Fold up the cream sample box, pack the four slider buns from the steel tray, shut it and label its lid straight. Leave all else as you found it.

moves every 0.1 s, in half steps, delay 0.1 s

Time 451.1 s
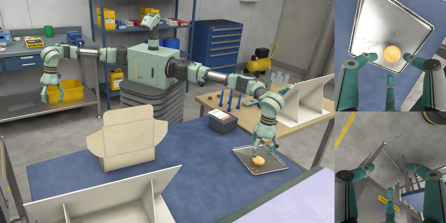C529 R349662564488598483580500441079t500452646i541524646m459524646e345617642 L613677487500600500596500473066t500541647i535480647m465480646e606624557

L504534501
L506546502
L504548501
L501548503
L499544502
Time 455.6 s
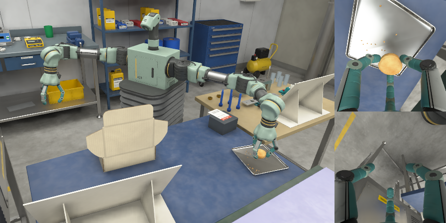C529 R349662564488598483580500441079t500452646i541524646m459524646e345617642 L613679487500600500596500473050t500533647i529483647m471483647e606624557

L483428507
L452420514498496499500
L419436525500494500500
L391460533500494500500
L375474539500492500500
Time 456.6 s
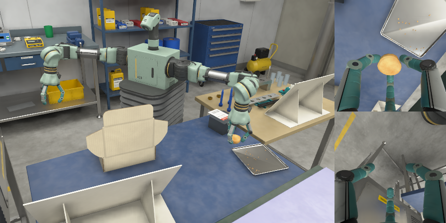C529 R348662564488598483580500441079t500452646i541524646m459524646e345617642 L582666495501600499598499480050t500533647i528483647m471483647e608623560

L365486542
L365486542500494500500
L367488542500492500500
L367486542500492500500
Re502500494 L367486542501492503500e442504430
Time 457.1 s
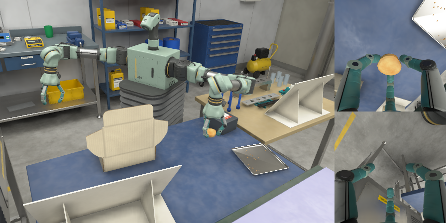C529 R348662564488598483580500441079t500452646i541524646m459524646e345617642 L553664504501600499599499485050t500533647i528483647m471483647e601624549

L365486542501492503500e433502425
L366486540501492503500
L368488541500492500500
L368488541500492500500
L367488536500492500500
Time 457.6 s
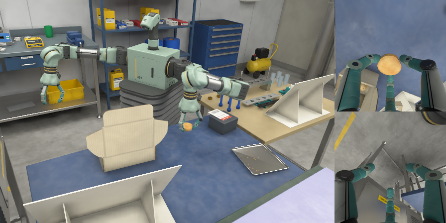C529 R348662564488598483580500441079t500452646i541524646m459524646e345617642 L526662512500600500600500491050t500533647i528483647m471483647e586625534

L365488529499492502500
Re501502498 L364492518499492502500e378496428
L364494508499492502500e371490437
L362496499e367490444
L369496497500494500500e374486454
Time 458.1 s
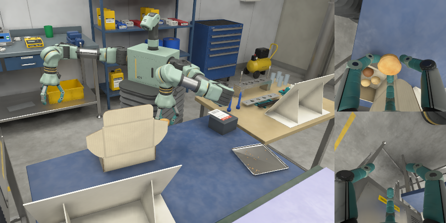C529 R348662564488598483580500441079t500452646i541524646m459524646e345617642 L498660515500600500600500497050t500533647i528483647m471483647e562624520

L404496497e406484471
L448498498499496502500
L483498501
hold
hold
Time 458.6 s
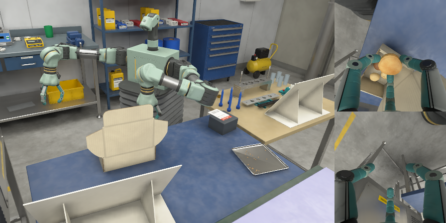C529 R348662564488598483580500441079t500452646i541524646m459524646e345617642 L483660515500600500600500499050t500533647i528483647m471483647e551623516

hold
hold
hold
L502498501
L504498501
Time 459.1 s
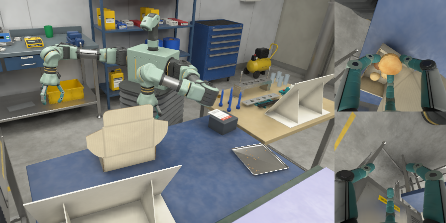C529 R348662564488598483580500441079t500452646i541524646m459524646e345617642 L483660515500600500600500499050t500533647i528483647m471483647e551623516

hold
hold
hold
hold
B500499501
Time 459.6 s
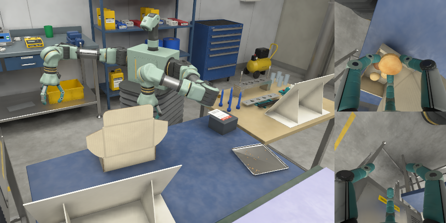C529 R348662564488598483580500441079t500452646i541524646m459524646e345617642 L484660515500600500600500499050t500533647i528483647m471483647e551623517

B501497505
B502495508
B502496507
hold
hold
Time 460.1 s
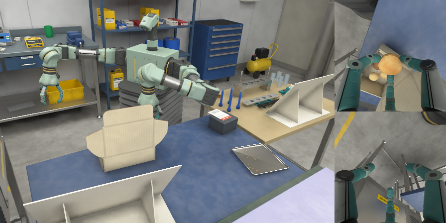C529 R348662561488598483581500442079t500452646i541524646m459524646e343617640 L484660515500600500600500501050t500533647i528483647m471483647e551623518

B500500501
hold
B500498502
B501498503
B501498504
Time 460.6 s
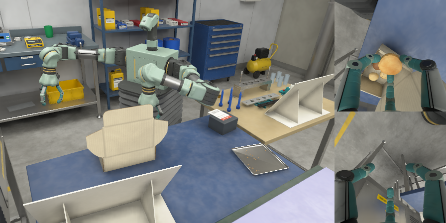C529 R348662561488598483582500442079t500452646i541524646m459524646e342617639 L485660515499600500600501502050t500533647i528483647m471483647e552623519

B501498504
B501497504
B501497504
B501497505
B501496506
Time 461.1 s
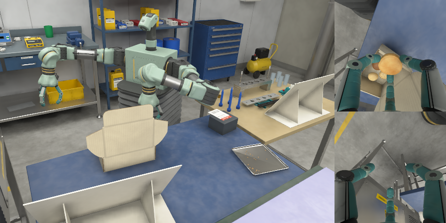C529 R348662559488598483583500444079t500452646i541524646m459524646e341617637 L485660515500600500600500503050t500533647i528483647m471483647e552623520

B502496506
B502496507
B502496507
B501496507
B501495507
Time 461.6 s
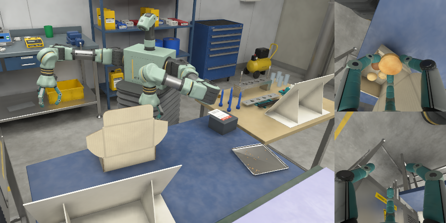C529 R348662556489598483584500446079t500452646i541524646m459524646e339617634 L486660515500600500600500505050t500533647i528483647m471483647e553623521

B502495508
B502495508
B502495508
B502495508
B502495509
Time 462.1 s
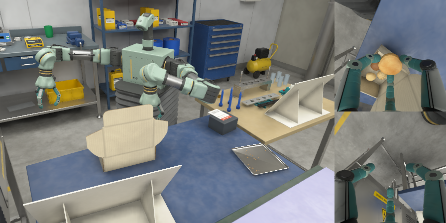C529 R347662552489598482586500448079t500452646i541524646m459524646e336617630 L487660516500600500600500508050t500533647i528483647m471483647e553623524

B502495509
B502495509
B502495508
B502495508
B502495508
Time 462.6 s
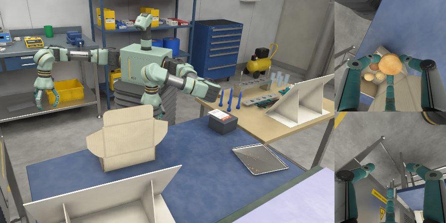C529 R347662548490598482587500451079t500452646i541524646m459524646e334617625 L488660516500600500599500512050t500533647i528483647m471483647e554623527

B502495508
B502495508
B502495508
B502495508
B502495508
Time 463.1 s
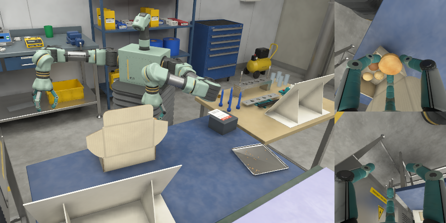C529 R347662545490598482589500454079t500452646i541524646m459524646e332617621 L489660517500600500599500515050t500533647i528483647m471483647e555623529

B501496507
B501496506
B502496506
B502496506
B501497506
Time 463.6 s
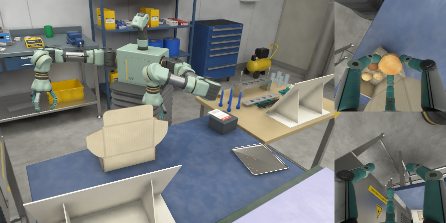C529 R348662542491598481590500456079t500452646i541524646m459524646e330617618 L490660518500600500599500517050t500533647i528483647m471483647e555623531

B501497505
B501497505
B501498504
B501498503
B501498503
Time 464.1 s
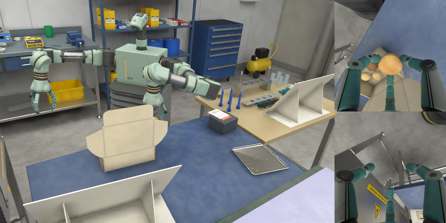C529 R348662539491598481590500457079t500452646i541524646m459524646e329617615 L490660518500600500598500519050t500533647i528483647m471483647e556623533

hold
B500499502
hold
hold
B500499501
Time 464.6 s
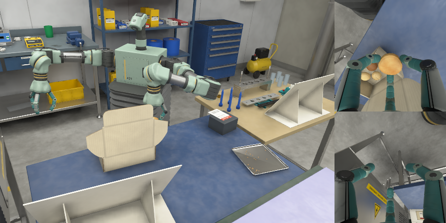C529 R348662539491598481591500458079t500452646i541524646m459524646e328617615 L490660518500600500598500520050t500533647i528483647m471483647e556623533

B501497504
B502497506
hold
hold
B500499500
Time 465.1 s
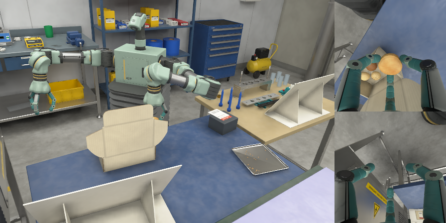C529 R348662537492598481591500459079t500452646i541524646m459524646e328617613 L490660518500600500598500521050t500533647i528483647m471483647e556623534

B500499501
B500499502
B500498503
B501498504
B501498504
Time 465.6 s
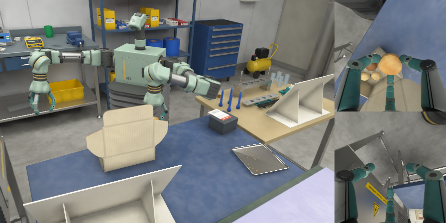C529 R348662537492598481591500460079t500452646i541524646m459524646e327617612 L491660518500600500598500521050t500533647i528483647m471483647e556623535

B501498504
B501497504
B501496505
B501496506
B502496506
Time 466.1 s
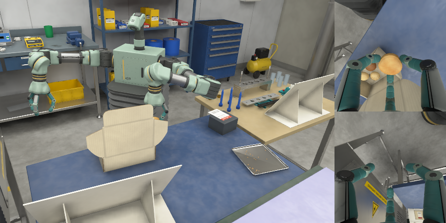C529 R348662534492598481592500461079t500452646i541524646m459524646e326617609 L491660519500600500597500523050t500533647i528483647m471483647e556623537

B502496506
B502496507
B501496508
B502496508
B502495507
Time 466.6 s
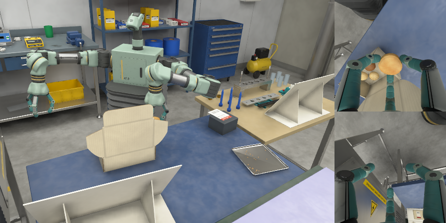C529 R349662531492598481593500463079t500452646i541524646m459524646e325617606 L492660519500600500597500525050t500533647i528483647m471483647e556623538

B502495508
B502495508
B502495508
B502495508
B502495509
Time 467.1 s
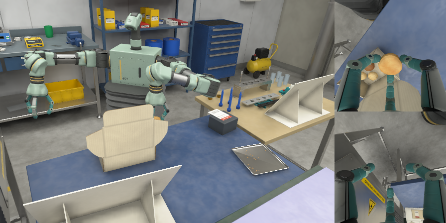C529 R349662527493598481594500466079t500452646i541524646m459524646e323617601 L493660520500600500596500528050t500533647i528483647m471483647e557623541

B502495509
B502495509
B502495508
B502495508
B502495508
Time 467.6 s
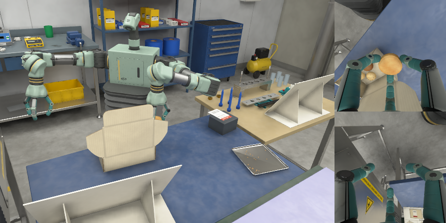C529 R350662523494598480595500469079t500452646i541524646m459524646e321617596 L494660520500600500595500531050t500533647i528483647m471483647e557623544

B502495508
B501495508
B501495508
B502495508
B502496507
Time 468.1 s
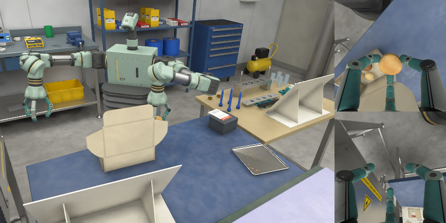C529 R351662520494598480596500472079t500452646i541524646m459524646e320617592 L495660521500600500594500534050t500533647i528483647m471483647e557623547

B502496507
B502496506
B501496506
B501497505
B501497505
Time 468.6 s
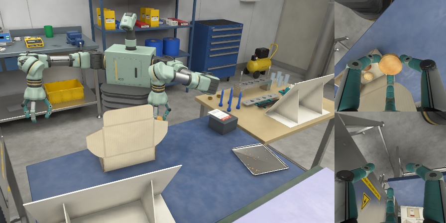C529 R351662517495598480597500475079t500452646i541524646m459524646e319617588 L495660522500600500593500536050t500533647i528483647m471483647e557623549

B501497505
B501497505
B501498504
B501498503
hold
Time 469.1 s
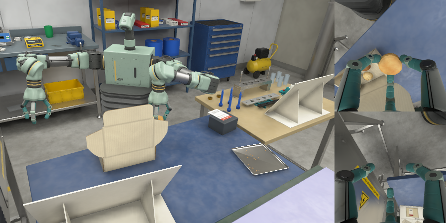C529 R352662515495598480597500476079t500452646i541524646m459524646e318617586 L496660522500600500592500538050t500533647i528483647m471483647e557623550

B500499502
hold
hold
B501499501
B501497504
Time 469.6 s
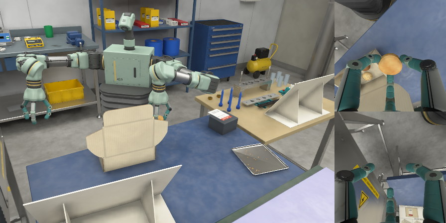C529 R352662515495598480597500477079t500452646i541524646m459524646e318617585 L496660522500600499592500538050t500533647i528483647m471483647e557623550

B502496507
B502496508
hold
hold
B500499500
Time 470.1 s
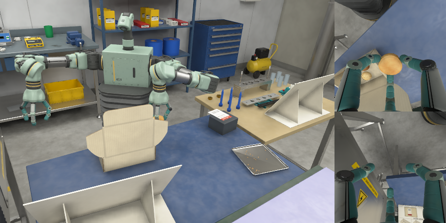C529 R353662512496598480598500479079t500452646i541524646m459524646e318617582 L496660522500600500592500540050t500533647i528483647m471483647e557623552

B500499501
B500499502
B501498503
B501498503
B501498504
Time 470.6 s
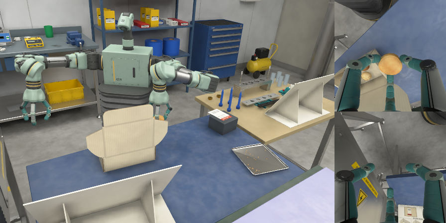C529 R353662511496598480598500479079t500452646i541524646m459524646e317617581 L497660523500600499591500541050t500533647i528483647m471483647e557623553

B501498504
B501497505
B501497505
B501496506
B501496506
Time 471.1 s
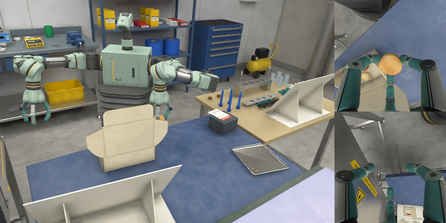C529 R354662509496598480598500481079t500452646i541524646m459524646e317617578 L497660523500600500591500542050t500533647i528483647m471483647e557623554

B502496506
B502496506
B502496507
B501496508
B502495508
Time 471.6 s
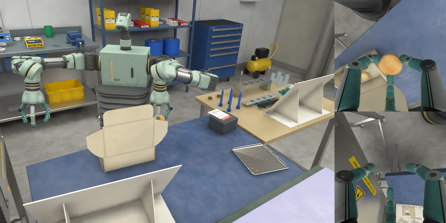C529 R355662506497598480599500483079t500452646i541524646m459524646e316617574 L498660524500600500590500545050t500533647i528483647m471483647e557623556

B502495508
B502495508
B502495508
B502495508
B502495509
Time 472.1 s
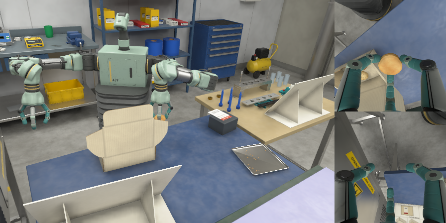C529 R356662503497598479599500486079t500452646i541524646m459524646e315617569 L498660525500600500588500547050t500533647i528483647m471483647e556623559

B502495509
B502495509
B502495508
B502494508
B502495508
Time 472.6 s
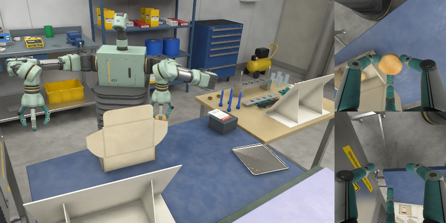C529 R358662499498598479599500489079t500452646i541524646m459524646e315617565 L499660526500600499587500550050t500533647i528483647m471483647e556623562

B502495508
B502495508
B502495508
B501496508
B501496507
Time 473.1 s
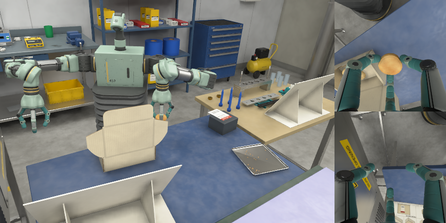C529 R359662496498598479600500492079t500452646i541524646m459524646e314617560 L500660526500600500585500553050t500533647i528483647m471483647e556623564

B502496507
B502496506
B501496506
B501496506
B501497505
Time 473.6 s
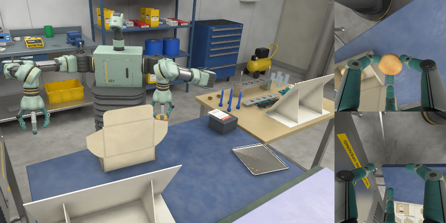C529 R360662493499598479600500495079t500452646i541524646m459524646e314617556 L500660527500600500584500555050t500533647i528483647m471483647e555623566

B501497505
B501497504
B501498504
B501498503
B501498503
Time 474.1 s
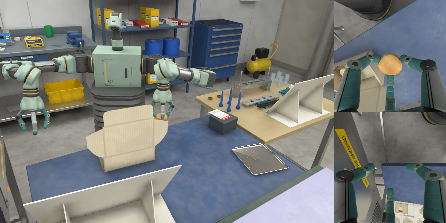C529 R361662491499598479600500497079t500452646i541524646m459524646e314617554 L501660528500600499583500556050t500533647i528483647m471483647e555623567

hold
B500500501
hold
B500499501
B501498503
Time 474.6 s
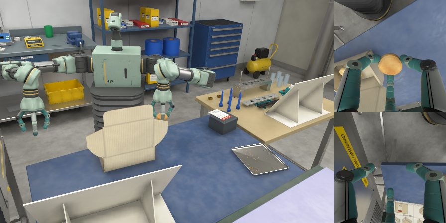C529 R362662491499598479600500497079t500452646i541524646m459524646e314617553 L501660528500600499583500556050t500533647i528483647m471483647e555623568

B501497506
B501497505
hold
hold
B500499501
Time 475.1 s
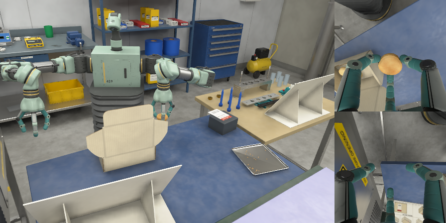C529 R362662489500598479600500498079t500452646i541524646m459524646e314617551 L501660528500600500582500558050t500533647i528483647m471483647e555623569

B501499502
B501499503
B501498503
B501498503
B501498504
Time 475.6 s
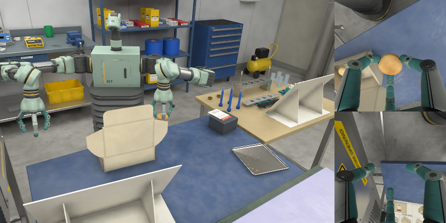C529 R363662488500598479600500499079t500452646i541524646m459524646e314617550 L501660528500600500581500558050t500533647i528483647m471483647e554623570

B501497505
B501497505
B501497505
B501496506
B501496506
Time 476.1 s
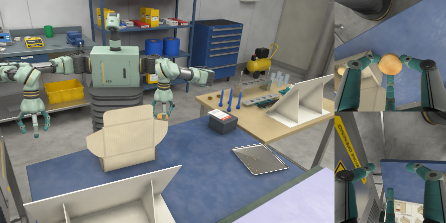C529 R364662487500598479600500501079t500452646i541524646m459524646e314617547 L502660529500600499580500560050t500533647i528483647m471483647e554623571

B502496506
B502496507
B502496508
B501495508
B502495508
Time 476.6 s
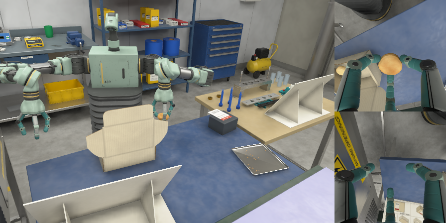C529 R366662484501598479600500504079t500452646i541524646m459524646e314617542 L502660530500600500579500562050t500533647i528483647m471483647e553623573

B502495508
B502495508
B502495508
B502495508
B502495508
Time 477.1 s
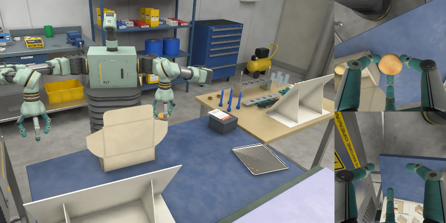C529 R367662481501598479600500506079t500452646i541524646m459524646e314617539 L503660531500600499577500564050t500533647i528483647m471483647e553623575

B502495509
B502495509
B502495508
B502495508
B502495508
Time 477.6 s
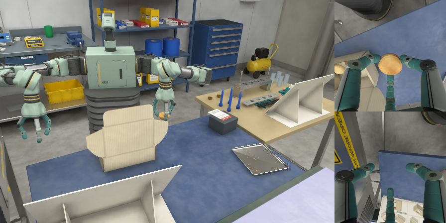C529 R370662478502598479600500510079t500452646i541524646m459524646e315617533 L503660532500600499575500566050t500533647i528483647m471483647e552623578

B502495508
B502495508
B502495508
B501495508
B501496507
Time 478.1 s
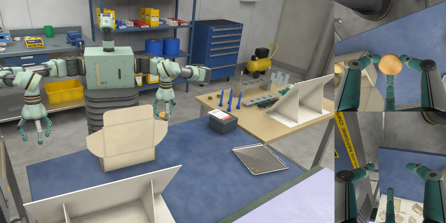C529 R372662474503598479599500513079t500452646i541524646m459524646e315617528 L504660533500600499573500569050t500533647i528483647m471483647e551623581

B502496506
B502496506
B501496506
B501497506
B501497505
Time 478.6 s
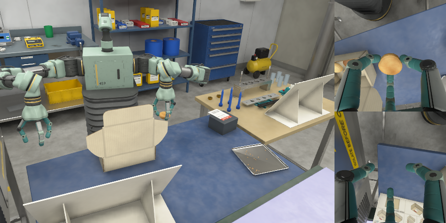C529 R374662472503598480599500515079t500452646i541524646m459524646e316617525 L504660533500600500571500570050t500533647i528483647m471483647e550623583

B501498504
B501498504
B501498504
B501498503
hold
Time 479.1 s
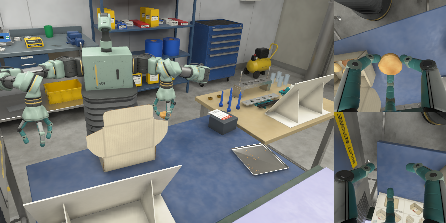C529 R375662471503598480599500517079t500452646i541524646m459524646e316617522 L504660534500600499570500571050t500533647i528483647m471483647e550623584

B500499501
B500499501
hold
B501499502
B501496506
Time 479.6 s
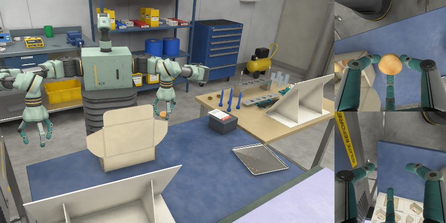C529 R375662470503598480599500517079t500452646i541524646m459524646e316617522 L504660534500600499570500572050t500533647i528483647m471483647e549623584

B502494510
B502494510
hold
hold
hold
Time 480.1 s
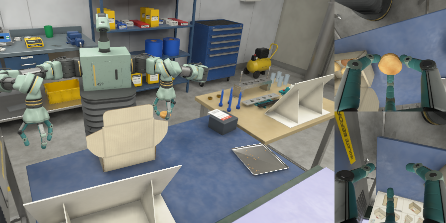C529 R377662468504598480598500519079t500452646i541524646m459524646e317617518 L504660535500600500568500573050t500533647i528483647m471483647e548623586

hold
hold
hold
hold
hold
